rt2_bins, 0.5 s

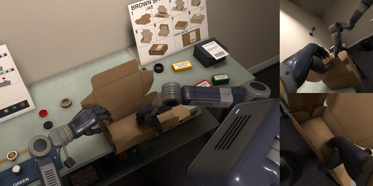R 477 -66 827, -22 -3 -98, 90 39 -21, 85, tips 15 -4 124, 21 97 125, 4 95 124, -12 99 121, -28 98 105. L 504 102 945, 11 -70 -71, -11 70 -71, 28, tips 15 -25 124, 21 -68 125, 4 -69 125, -12 -69 122, -28 -70 109. Base. Camera -47 258 1758, 57 -31 -76, -50 -87 -2

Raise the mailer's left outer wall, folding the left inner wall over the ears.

0 128 128 128 128 128 128 0 128 128 129 128 129 128 128 128 128 128 128 128 128 128 128 120 202 125 123 126 144 215 129 122 126 128 132 127 128 129 127 128 130 128 128 130 128 128 128 128
